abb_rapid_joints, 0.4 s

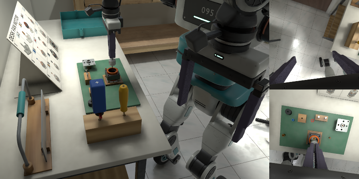R joints 115 72 -107 130 -80 90 -99, 337 -293 145, 0 0 -100, -42 -91 0, 5. L joints 130 39 -116 78 -61 97 -146, 505 270 302, 0 0 -100, 0 -100 0, 128. Torso joints 332. Base. Camera 875 441 652, -54 -59 -61, -75 66 3
T_ROB_R: MoveAbsJ [115.1,72.3,-107.4,129.7,-80.1,90.5,-98.6], vmax, fine, tool0;
T_ROB_R: g_MoveTo 5.2;
T_ROB_L: MoveAbsJ [130.0,38.8,-116.1,78.0,-60.7,97.4,-145.9], vmax, fine, tool0;
T_ROB_L: g_MoveTo 128.0;
Set_torso [331.7];
Set_base [0.0,0.0,0.0];

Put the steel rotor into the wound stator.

T_ROB_R: MoveAbsJ [114.4,72.4,-110.8,130.2,-83.0,87.3,-98.5], vmax, fine, tool0;
T_ROB_R: g_MoveTo 0.0;
T_ROB_L: MoveAbsJ [130.1,38.7,-116.1,78.0,-60.7,97.4,-145.9], vmax, fine, tool0;
Set_base [-0.1,0.0,0.0];
